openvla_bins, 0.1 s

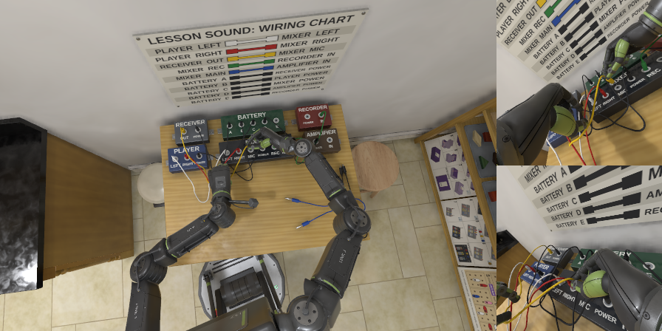R 6 -80 1072, -80 39 47, -31 -92 24, 0, tips 17 39 125, 17 54 125, 7 44 65, -10 42 58, -21 41 53. L -85 28 1024, -4 -10 99, 12 99 11, 6, tips 15 -32 125, 16 -62 125, 6 -44 75, -10 -40 66, -21 -39 59. Base. Camera 1965, 0 -21 -98

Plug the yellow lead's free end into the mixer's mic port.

129 128 128 132 137 126 0 128 128 128 128 128 128 128 128 128 128 128 128 128 128 128 128 128 128 128 128 128 17 128 128 128 128 128 128 128 128 128 128 128 128 128 128 128 128 128 128
